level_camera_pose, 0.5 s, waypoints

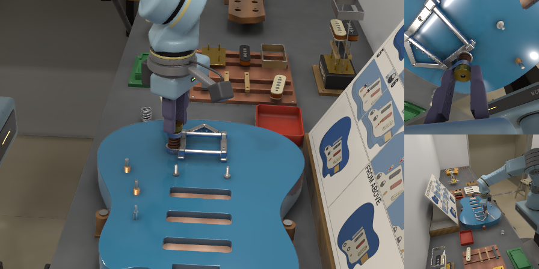R -27 486 870, 0 100 0, -48 0 -88, 22. Base. Camera 583, 2 50 87, 100 -4 0
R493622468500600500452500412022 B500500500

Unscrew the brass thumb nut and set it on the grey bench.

R496622468500600500537500407014 B500499500
